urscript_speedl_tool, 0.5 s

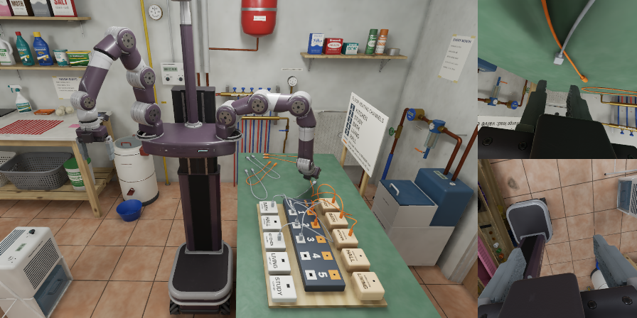R -551 505 928, 0 100 0, -100 0 0, 94. L 395 740 1175, 41 67 62, -84 1 55, 30. Base. Camera 823, 1 48 88, 100 -1 0

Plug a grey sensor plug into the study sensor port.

speedl(in_tool([-0.001, 0.000, 0.000, 0.00, 0.00, 0.00]), a=5) # right
rq_move(0) # right
speedl(in_tool([0.034, 0.001, 0.037, 0.00, -0.02, 0.02]), a=5) # left
rq_move(174) # left
set_base([0.000, 0.000, 0.000])
